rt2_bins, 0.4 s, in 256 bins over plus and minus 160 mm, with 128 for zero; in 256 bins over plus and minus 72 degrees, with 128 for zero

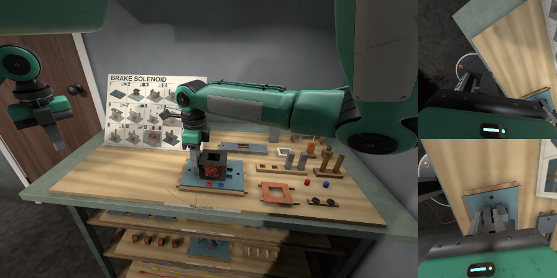R 421 -166 88, 0 0 -100, 99 -16 0, 27. L 377 194 177, 1 -1 -100, 64 -77 1, 0. Base. Camera -66 -195 448, 86 -2 -50, -3 -100 0

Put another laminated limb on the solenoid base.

0 128 128 136 128 128 128 196 128 128 128 128 128 128 255 128 128 128
